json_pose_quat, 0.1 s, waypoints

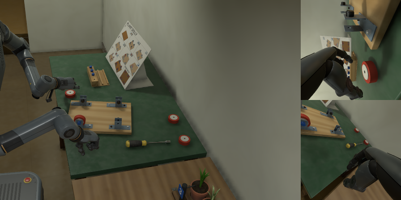R 492 -372 945, 1 0 -100, 87 50 1, 14, tips 17 25 124, 25 67 125, 6 44 75, -13 40 67. L 431 244 864, 11 79 -61, -99 4 -12, 51, tips 17 0 124, 28 -92 125, 6 -44 75, -13 -40 67. Base. Camera 428 -1487 2022, 22 78 -58, 97 -21 9
{"right": {"position": [0.492, -0.372, 0.945], "rotation": [0.002, 0.501, 0.866, 0.002], "gripper": 0.014, "thumb": [0.017, 0.025, 0.124], "index": [0.025, 0.067, 0.125], "middle": [0.006, 0.044, 0.075], "ring": [-0.013, 0.040, 0.067]}, "left": {"position": [0.431, 0.244, 0.864], "rotation": [0.355, -0.641, 0.627, 0.264], "gripper": 0.051, "thumb": [0.017, 0.000, 0.124], "index": [0.028, -0.092, 0.125], "middle": [0.006, -0.044, 0.075], "ring": [-0.013, -0.040, 0.067]}, "base": [0.000, 0.000, 0.000]}

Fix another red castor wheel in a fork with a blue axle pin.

{"right": {"position": [0.492, -0.372, 0.944], "rotation": [0.001, 0.503, 0.865, 0.003], "gripper": 0.013, "middle": [0.006, 0.044, 0.074]}, "left": {"position": [0.431, 0.242, 0.856], "rotation": [0.353, -0.643, 0.627, 0.262], "gripper": 0.050, "thumb": [0.017, -0.001, 0.124]}}
